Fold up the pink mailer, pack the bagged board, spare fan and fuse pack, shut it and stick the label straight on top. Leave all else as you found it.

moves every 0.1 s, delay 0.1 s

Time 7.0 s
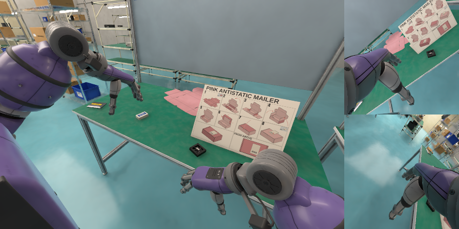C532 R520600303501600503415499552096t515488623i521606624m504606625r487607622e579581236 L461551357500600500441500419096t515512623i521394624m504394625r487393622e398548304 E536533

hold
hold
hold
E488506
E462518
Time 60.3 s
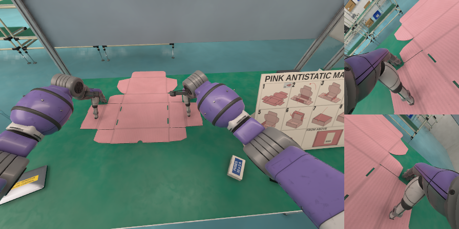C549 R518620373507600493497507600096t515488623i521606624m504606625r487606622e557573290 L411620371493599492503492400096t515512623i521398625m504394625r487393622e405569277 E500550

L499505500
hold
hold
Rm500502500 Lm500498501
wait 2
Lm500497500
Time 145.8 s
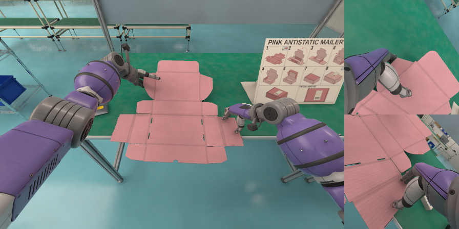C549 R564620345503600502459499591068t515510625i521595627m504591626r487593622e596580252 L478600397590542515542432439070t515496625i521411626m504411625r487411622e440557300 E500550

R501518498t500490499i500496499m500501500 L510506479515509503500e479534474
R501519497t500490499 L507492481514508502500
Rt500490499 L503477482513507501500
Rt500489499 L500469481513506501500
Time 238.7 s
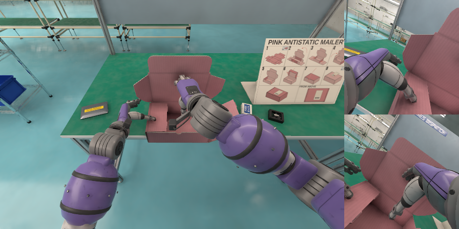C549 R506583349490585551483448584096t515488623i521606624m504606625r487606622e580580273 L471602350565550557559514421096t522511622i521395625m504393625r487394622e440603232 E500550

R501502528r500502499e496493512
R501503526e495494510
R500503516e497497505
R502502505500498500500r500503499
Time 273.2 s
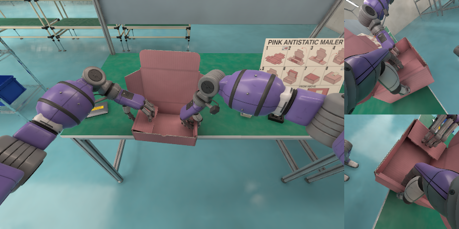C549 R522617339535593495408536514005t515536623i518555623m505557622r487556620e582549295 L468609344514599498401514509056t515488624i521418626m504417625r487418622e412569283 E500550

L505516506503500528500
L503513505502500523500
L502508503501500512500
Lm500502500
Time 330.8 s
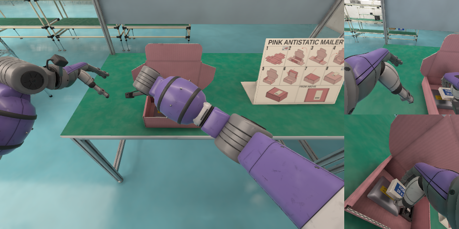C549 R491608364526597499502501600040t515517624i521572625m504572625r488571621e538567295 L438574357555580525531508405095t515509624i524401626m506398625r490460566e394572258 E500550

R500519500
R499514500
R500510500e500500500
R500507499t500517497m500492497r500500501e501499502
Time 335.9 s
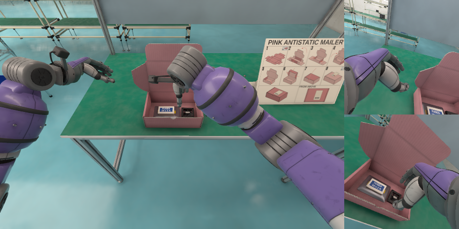C549 R509586352498600505509495599057t515511625i521582625m504582625r488583622e567570289 L441571366567567533540505408037t515479625i521427626m504427625r488426622e400576263 E500550

R564493493505506527500 L503496509502497494500t500499500i500502500m500501500
R561493497505506527500 L504496508501497495500m500501500
R555490508504506526500 L504496509501497495500
R549486520504507526500 L504497509502497494500i500499500
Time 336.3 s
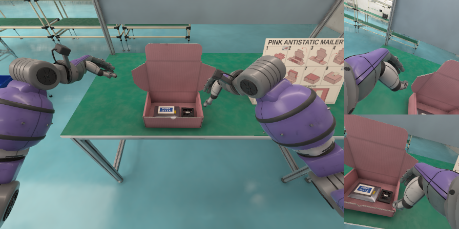C549 R533582349462591513519494598057t515511625i521582625m504582625r488583622e591575268 L443569369571560537544504410031t515475624i521430625m504428625r488428622e403577265 E500550

R539481534505507525500 L503498509502497494500
R532480544505506524500 L503498508501497494500
R526479549505506523500 L504497508501497494500
R524479549504506523500 L504497508501497495500
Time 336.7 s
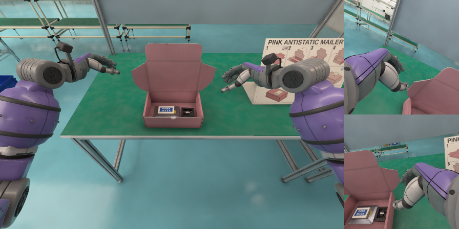C549 R550574362434571523529496596057t515511625i521582625m504582625r488583622e596575263 L444567373574554541548502412034t515477625i521429625m504428625r488428622e407579266 E500550

R519482542504505519500 L503497507501497496500
R514486532503504514500 L502497506501498496500
R507493519502503508500
R502498507
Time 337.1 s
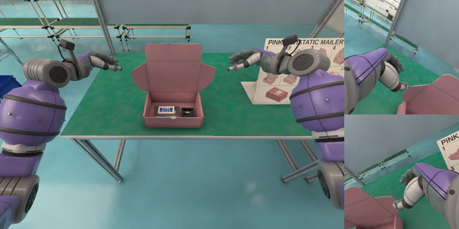C549 R558566379419549531536501593057t515511625i521582625m504582625r488583622e590573272 L446566376576548545551499414034t515477625i521429625m504428625r488428622e410580268 E500550

hold
hold
hold
hold
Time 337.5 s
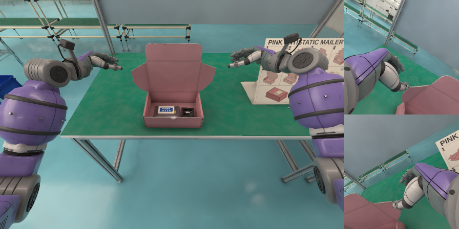C549 R558565381418547533537501593057t515511625i521582625m504582625r488583622e589573273 L446566376576547545551499414034t515477625i521429625m504428625r488428622e410580268 E500550

R499500500
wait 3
B496500500
B484501500
B470502500
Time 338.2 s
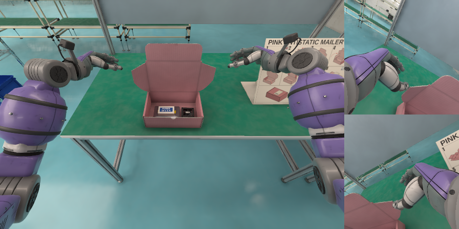C549 R558565381418547532537501593057t515511625i521582625m504582625r488583622e589573273 L446566376576547545551499414034t515477625i521429625m504428625r488428622e410580268 E500550

L500498496 B463503500
B470503500
hold
hold
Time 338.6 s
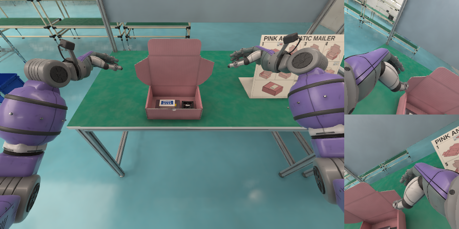C549 R558564381418547533537500593057t515511625i521582625m504582625r488583622e589573275 L446565376576547545551500414034t515477625i521429625m504428625r488428622e410581270 E500550

hold
hold
hold
hold
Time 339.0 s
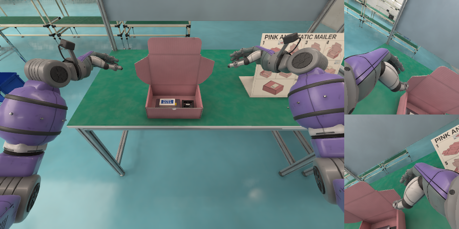C549 R558565381418547532537501593057t515511625i521582625m504582625r488583622e589573273 L446566376576547545551499414034t515477625i521429625m504428625r488428622e410580268 E500550

hold
hold
hold
R499500501t500501500i500499500 L501500501t500499500r500501500
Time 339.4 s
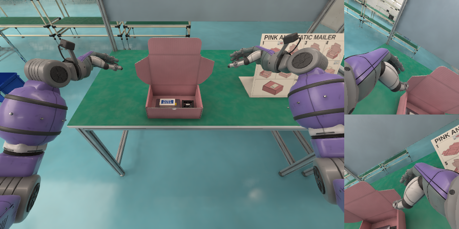C549 R558565381418547532537501593057t515511625i521582625m504582625r488583622e589573273 L446566376576547545551499414034t515477625i521429625m504428625r488428622e410580268 E500550

R494503509t500506500i500494500m500494500r500494500 L506502509i500501500m500501500
R489506517t500512500i500488500m500488500r500488500 L513504517500499500500
R482510523t500503500i500496500m500496500r500493500 L520508524
R478512524499501500500t501512498i500494499m500498499r500494499 L523510526500498499500
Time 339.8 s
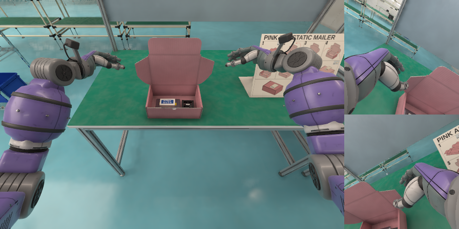C549 R556566385418547532537501593045t515516625i521576625m504577625r488578622e587572276 L449567379576547545552499414032t515477625i521430625m504429625r488429622e413580271 E500550

R476514519t500501500i500498500m500498500 L525512523
R476514513t500503500i500496500m500496500r500497500 L525513519
R478513509t499500501m500496501 L522513514
R480511508t501515496i500492498m500497499 L519512511
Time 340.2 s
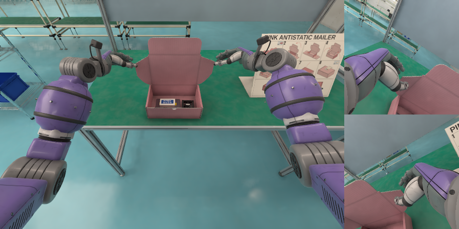C549 R547572392418547532538502593035t515522624i521571625m504572625r488572621e579572282 L458571389576547546553498415032t515477625i521430625m504429625r488429622e422580278 E500550

R485508506t500501500i501500500m500499500 L513509509
R489507504i500502500 L511507507
R493504502i500504501
L503501501
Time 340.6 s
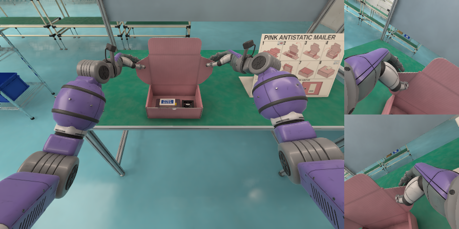C549 R540575395418547533538502593028t515526624i521569625m504570625r488571622e575573284 L465575393575547546553499415032t515477625i521430625m504429625r488429622e428580280 E500550

L500500500
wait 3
R501500500
hold
R501499501
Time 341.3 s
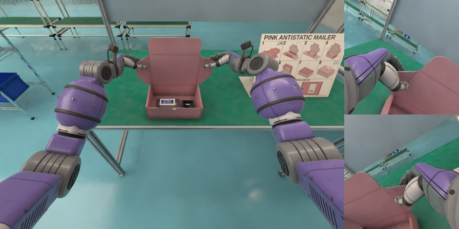C549 R539576395418547533538502593032t515523624i521570625m504570625r488571622e574573284 L466576393575547546553499415032t515477625i521430625m504429625r488429622e428580281 E500550

hold
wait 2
Rt500506500i500496500m500495500r499495500 Lt500495500i500505500m500505500r500506500
hold
Ri500496500m500495500r500494500 Lt500495500i500505500m500505500r500506500
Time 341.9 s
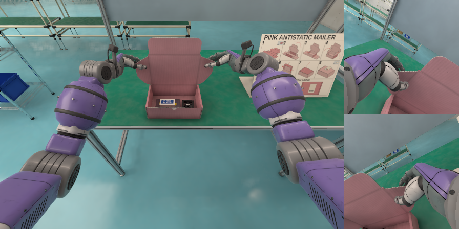C549 R539576396418547533538502593030t515524624i521570625m504569625r488570622e574573285 L466576393575547546553499415030t515476625i521431625m504430625r488430622e428580281 E500550

Rt500505500i500496500m500495500r500494500 Lt500495500i500505500m500505500r500506500
Ri500496500m500495500r500494500 Lt500495500i500505500m500505500r500506500
Rt500504500i500496500m500495500r500494500 Lt500496500i500505500m500505500r500506500
Rt500504500i500495500m500495500r500494500 Lt500495500i500505500m500505500r500506500
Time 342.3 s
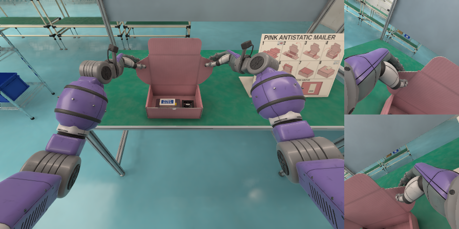C549 R539576396418547533538502593017t515531624i521564625m504562625r487562622e574573285 L465576393575547546553499415016t515469625i521438625m504437625r488439622e428580281 E500550

Rt500504500i500496500m500495500r500494499 Lt500495500i500505500m500505500r500506500
Rt500504500i500495500m500495500r500493499 Lt500495500i500505500m500505500r500506499
Rt499500500i500495500m500495500r500499499 Lt500495500i500506500m500505500r500505499
Ri500495500m500495500 Lt500499500i500506500m500505500r500501499
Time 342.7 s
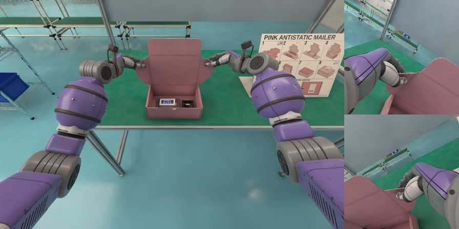C549 R539576396418547533538501593008t515535625i521559625m504556625r487556622e574573285 L465576393575547546553499415005t515464625i521444626m504444625r488445622e428580281 E500550

Ri500495500m500496500 Lt500496499i500502499m500500499r500501500
Ri500495500m500499500 Lt501491497i499503498m500500499r500502499
Rt501508498i500498499m500499499 Lt501485495i499505497m500501498
Rt502513496i500497498m501497498r501499500 Lt501485494i499506497m500503498r501503499
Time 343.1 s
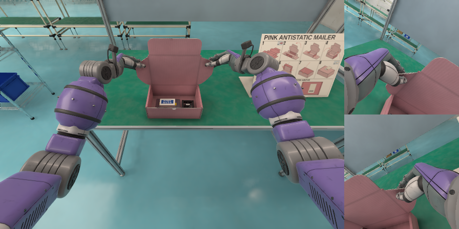C549 R539576396418547533538501593004t515534625i521553626m504552626r487557621e574573285 L466576393575547546553499415001t515462625i521448625m504446625r487446622e428580281 E500550

Rt502516495i499496497m501496498 Lt501485495i500507498m500504499
Rm501495497r501497499 Lt501486495i500507497
R501500500t501513496i499495498m500494497 Lr500504498
Ri500495498
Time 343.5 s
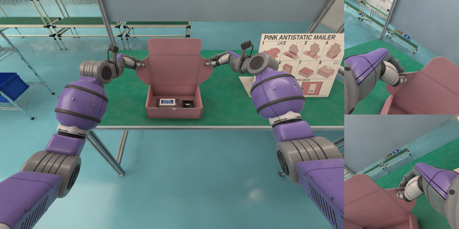C549 R539576396418547533538501593000t515538624i520551624m504553626r488557622e574573285 L466576393575547546553499415000t515461624i521448625m504447625r488446622e428580281 E500550

hold
hold
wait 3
R500501497500504500500 L500500498500498500500
R499501491501509500500 L502500494501493500500
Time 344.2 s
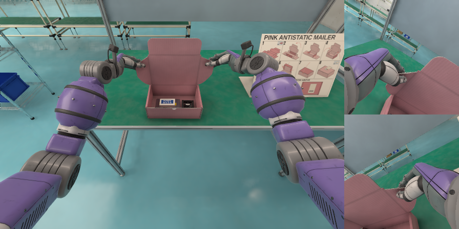C549 R539576396418547533538501593000t515538624i521551624m504553625r488557622e574573285 L466576393575547546553499415000t515461624i521448625m504447625r487447621e428580281 E500550

R498501487502514501500 L504501491502490500500
R496501486503515501500 L506501490503489499500
R493501487503515501500 L506501491502488499500e518514488
R492501488502515501500 L507501491502488499500e515511490
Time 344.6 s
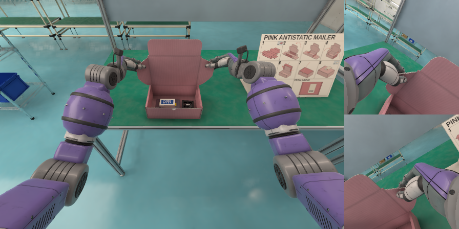C549 R539576392424546547552499585000t515538624i521551624m504553626r488557622e572580278 L467576391569545556562501422000t515461624i521448625m504447625r487447621e434585277 E500550

R490502488502515501500 L509501492502488500500e512508492
R489502489502516501500e469519486 L510501493502489499500e512507493
R487502490502516502500e472515488 L511501493502489499500m500504498r501501500e513506495
R486502491502515502500e475511491 L511502494502489499500e512504496
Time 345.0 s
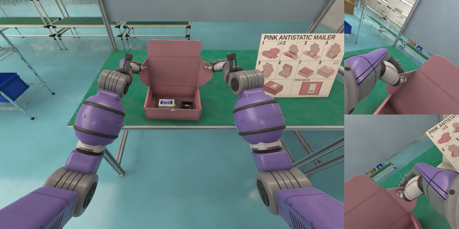C549 R537576388436543564569496572000t515539624i521552624m504554626r488557622e562589272 L468576388559543568575503434000t515460624i521446625m504447625r487448621e439589273 E500550

R485503492502515501500t502510497m501492497e475508493 L513501495502489499500e512503498
R484503494501515501500e474506495 L513501496502489499500t500488495i499508497e512501500
R483503495501514501500e475503498 L514502496502489499500e512500502
R482503497501514502500e477501500 L515502497502489499500e511498504
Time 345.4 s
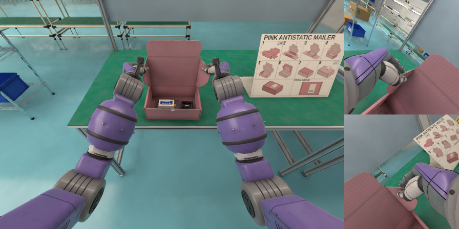C549 R534576385451541577584495555000t516539624i521553625m504553626r488555621e553592269 L470576386547540579585503447000t516460624i521445626m504447625r488449621e443590272 E500550

R484503498501515502500t500510496i500493497m500495497e479499503 L514502498501490499500e510497506
R484502499501515502500e480497506 L514502499501490499500e510495508
R486502500501511501500e485496506 L513502499501492499500t499489496e508496508
Ri499494498e492497504
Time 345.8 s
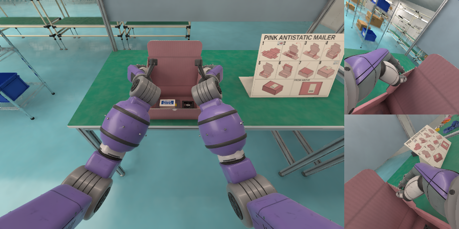C549 R530577384469538587593496535000t517539624i521554625m504552625r488554621e545592269 L473577385533538586593504463000t516459624i521444626m504446625r488449621e447589274 E500550

hold
R494501501500499500500 Lt498490497m501506497
hold
Rt498510497i500492498
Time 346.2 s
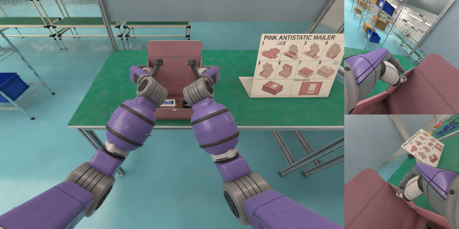C549 R529577384474537589595496530000t517539624i521555625m504552625r488554621e543592270 L474577385529537588594504467000t516459624i521443626m504446625r488449621e448589275 E500550

hold
R494503497500498500500e504502498 L507503497500502501500
R493505490502498499500e512504494 L507505488502501502500e491503495
R493507484503498498500e518506490 L507508482504500502500t497491496m500507496e484504493
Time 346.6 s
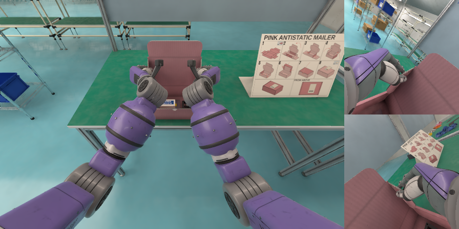C549 R529577383474537589595495529000t517539624i522555626m504553625r488554621e544592270 L474577384529537588594505468000t516459624i521443626m504445625r488449621e448589275 E500550

R494509483505499497500t497509496i499491496e520506489 L506510482505500503500e481503493
R494512484506499497500e521505489 L506512483506501503500e484505491
R494514484507499497500e521504489 L505515483507501503500e489507487
R495512487506499497500e516503491 L505513487505501503500
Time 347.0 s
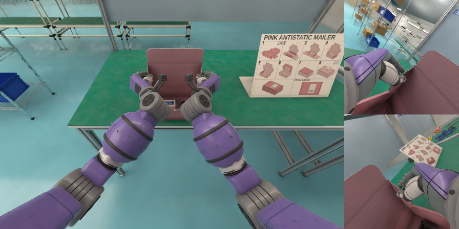C549 R529580376477531592595489528000t516539624i522557626m504553625r488554621e552594265 L475580376525530592595511470000t515459624i521442626m504446624r488449621e441591271 E500550

R495508493e508501495 L505509493502501502500
Re502500499
hold
hold
R495504498500500500500 L507506498500499500500
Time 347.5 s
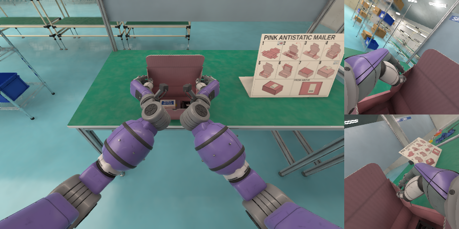C549 R528582373478527594595485527000t515539624i522557626m504552625r488554621e556595263 L475582374524527593595514472000t515459624i521442626m504446624r488449621e439592268 E500550

R495507495501501500500 L509508495501497499500t499491497i499512496
R495511492503501499500t498508497i499489496m500496498 L509511491502497500500
R495513491504500498500 L507514490504499502500
R496516490506499497500 L505517489506501503500
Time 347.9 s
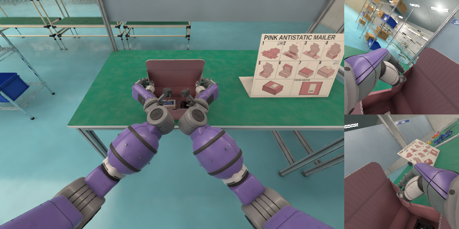C549 R528584371481523595596484523000t515539624i522557626m504551625r488554621e555596261 L476584371519523595596515477000t515459624i521442627m504446624r488449621e442593267 E500550

R497518489507499497500 L504519489506502504500
R498518490506499496500 L503519490505502504500
R498516493504499495500 L502517492504501505500
R498514494503499495500m501499500 L502516494503501504500m500504499
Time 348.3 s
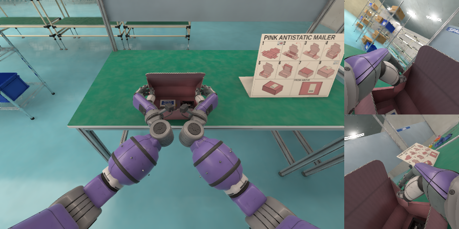C549 R529590366482515597595477521000t515538624i522557626m504550624r488554621e556598256 L475589367518515597595522479000t515459624i521442627m504448623r488449621e440596262 E500550

R498511496502499497500 L502513496502502503500
R497507499501499498500 L503508498500502502500
L503505500
R497502501
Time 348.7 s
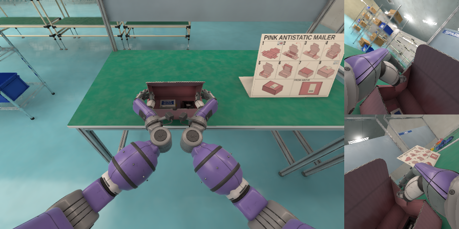C549 R529593365482512598594473520000t515538624i522557626m505550625r488554621e558598254 L475593365518513598594526479000t515460624i521442627m504448624r488449621e439596260 E500550

hold
Rt499510497i498487495 Lt499493498i500510497m501502499
R498501501t499511496i498486494 L501503501t499498499i500504499m500501499
R500501501t499512496i498484494 L500502501t500501500i500499500m500499500r500499500
R501502501i499483493 L499502502t500501500r500498500
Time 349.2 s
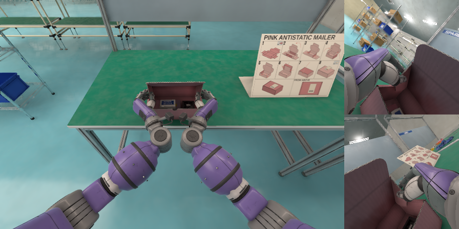C549 R529593365482512598594473520000t515539624i521556625m505550625r488554621e558598254 L475593365518513598594526479000t516460624i521441627m504448624r488449621e439596260 E500550

R501502501 L498501500t500502500i500498500m500498500r500497500
L496498493t500503500i500498500m500498500r500497500
L493495484t500506500i499496499m500494500r500493500e487502490
L490492477t500511500i499492498m500487500r500490500e481502485
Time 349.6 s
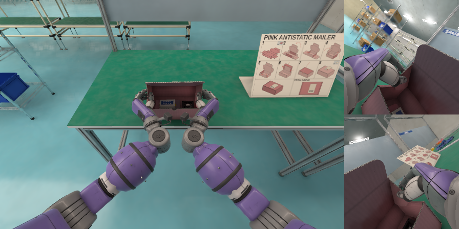C549 R530593365482513598594472521000t515539624i521554625m505551625r488554621e558598254 L474593364519514597594526478006t515462624i521438627m504445625r488446621e438596259 E500550

L485492478498502500500t500515500i500488498m500482500r500485500
L473492497492507499500t500518500i501486499m500482500r500483501
L463493518486512498500t500518500i501485500m500483500r499482501
L458493532483516497500t500518500i500484501m500484501r500484501e448473513
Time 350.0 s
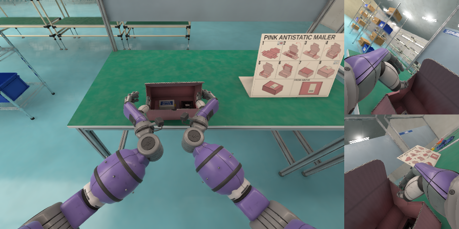C549 R530593365482513597594473521000t515538624i521554625m505551625r488554621e558598254 L467590357523518596593524473036t515478624i521426625m504427625r488430621e427596253 E500550

L459494537481517496500t500514500i500487500m500487501r499484500e446463521
L468492542479519496500e453456530
L480492544477520496500t500504500r500494499e465452537
L487491546477520496500e476449543
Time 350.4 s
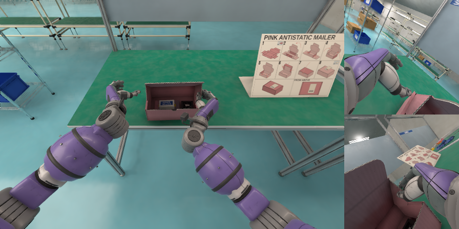C549 R530593365482513597594472521000t515538624i521554625m505551625r488554621e558598254 L454588371545539580585510448072t515496624i521409625m504410626r487410622e408583261 E500550

L491492545477520496500
L496493543477520496500
L502492542477519496500
L522496530481517496500
